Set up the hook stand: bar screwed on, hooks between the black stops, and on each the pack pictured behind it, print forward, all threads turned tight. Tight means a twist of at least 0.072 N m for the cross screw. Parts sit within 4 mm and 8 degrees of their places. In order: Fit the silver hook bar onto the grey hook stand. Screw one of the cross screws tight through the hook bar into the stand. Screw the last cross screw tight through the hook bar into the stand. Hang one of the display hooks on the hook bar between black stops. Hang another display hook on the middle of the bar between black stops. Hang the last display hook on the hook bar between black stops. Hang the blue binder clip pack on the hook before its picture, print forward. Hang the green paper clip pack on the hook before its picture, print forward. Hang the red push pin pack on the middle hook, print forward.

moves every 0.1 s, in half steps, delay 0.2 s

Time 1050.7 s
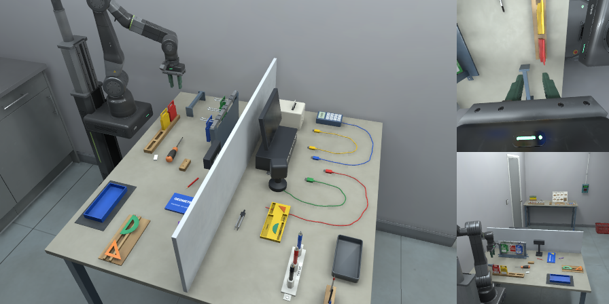C540 R418743675500600500406500534036e345628687

R490530504
hold
hold
hold
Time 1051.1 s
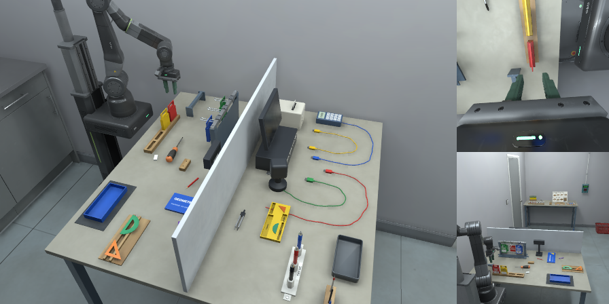C540 R414750677500600500406500534036e347629688

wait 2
R502500498
hold
R502500500
hold
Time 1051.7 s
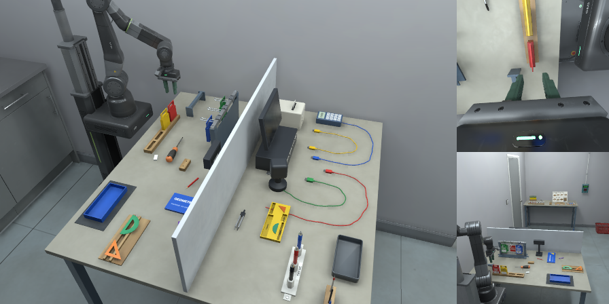C540 R415750676500600500406500534036e347629688

hold
R498530498
R498558498
R500564500
R500558500
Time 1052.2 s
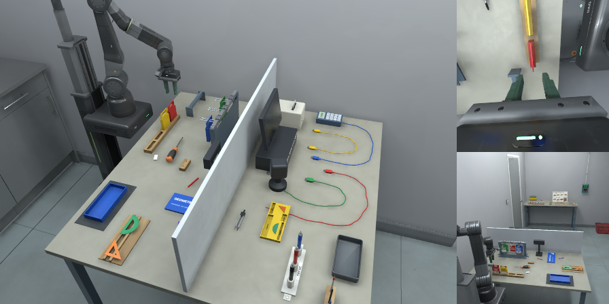C540 R414754676500600500406500534036e354629688

R500552498
R498548498
R500544500
R500540500
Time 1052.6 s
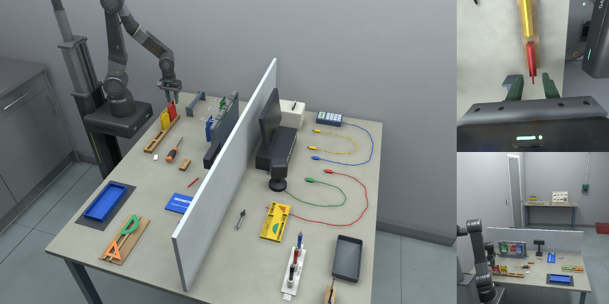C540 R415767676500600500406500534036e367631689

R498524500
hold
hold
R498498500500500500477
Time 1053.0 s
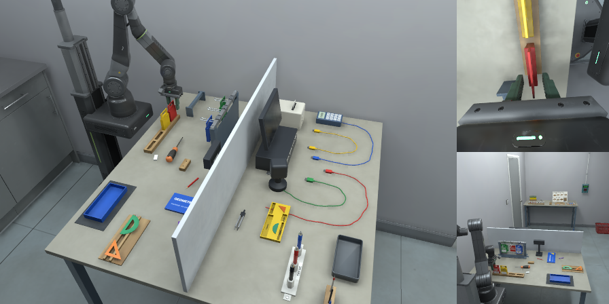C540 R415774676500600500406500534036e373633690

hold
R500500500
hold
hold
